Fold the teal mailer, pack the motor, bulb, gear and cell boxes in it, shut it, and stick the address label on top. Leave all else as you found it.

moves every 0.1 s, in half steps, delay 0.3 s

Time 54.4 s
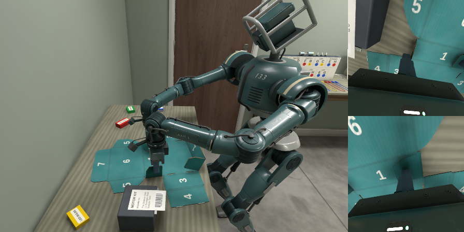C529 R478657452499600499482501598000e520602514 L489647401500600499483501598000e559596376

L488558540
L492550520
L496538508
L496530501
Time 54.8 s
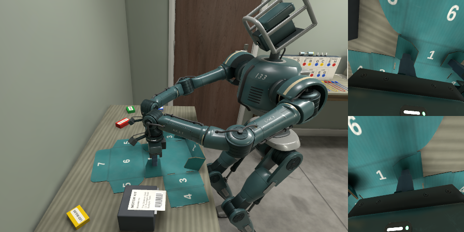C529 R478657452499600499482501598000e520602514 L486652415500600499483501598000e555597384

L497526499
L497524499
hold
hold
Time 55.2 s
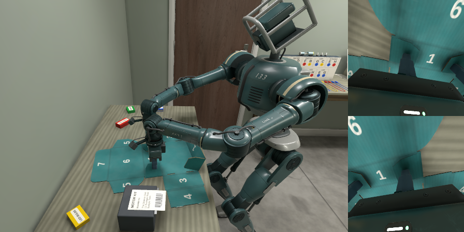C529 R478657452499600499482501598000e520602514 L486658418499600500482500598000e554600387

R498510504501500497510
R497484509501500497519e492486517 L496518498501500497513
R495460513 L497492492
R493440515500500500525 L500460486500500500528
R492438520 L501432477
R490440528500500500524 L501424470498500501530
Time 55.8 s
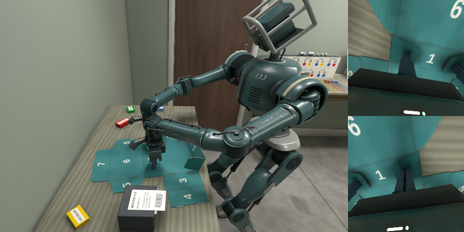C529 R477656453500600499482501598009e520602515 L485658417500600500482500598002e554600387

R487448533 L500432461
R485454535 L498440458
R490472521 L500462471
R496490508
